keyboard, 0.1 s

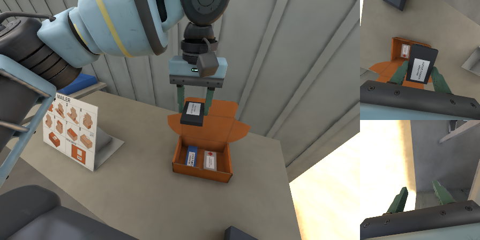R 630 407 -41, 0 100 0, -97 0 25, 61. L 37 182 263, 0 100 0, -98 0 20, 54. Base. Camera 534, 0 64 77, 100 0 0

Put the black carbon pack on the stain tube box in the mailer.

R> a16 r5 w21 q5 x3 L> d2 f27 w4 x3
